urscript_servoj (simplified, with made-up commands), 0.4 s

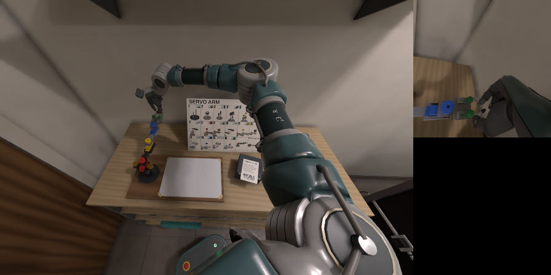R joints 96 31 -105 71 85 -45 23, 713 -89 249, 0 0 -100, 92 39 0, 12, tips 15 28 124, 15 67 126, 7 43 74, -10 41 65, -21 39 59. Torso joints 768. Base. Head -29 50. Camera 122 -41 685, 56 -31 -77, -49 -87 0
servoj([1.6817, 0.5416, -1.8386, 1.2461, 1.4894, -0.7883, 0.3981])
rq_move(222)
set_thumb([0.015, 0.028, 0.124])
set_index([0.015, 0.067, 0.126])
set_middle([0.007, 0.043, 0.074])
set_ring([-0.010, 0.041, 0.065])
set_little([-0.021, 0.039, 0.059])
set_torso([0.768])
set_base([0.000, 0.000, 0.0000])
set_head([-0.5070, 0.8714])

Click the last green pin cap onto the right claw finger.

servoj([1.6609, 0.5483, -1.7995, 1.2209, 1.5623, -0.7911, 0.2364])
rq_move(224)
set_thumb([0.015, 0.027, 0.124])
set_index([0.015, 0.066, 0.126])
set_middle([0.007, 0.044, 0.074])
set_little([-0.022, 0.040, 0.058])
set_head([-0.5058, 0.8721])
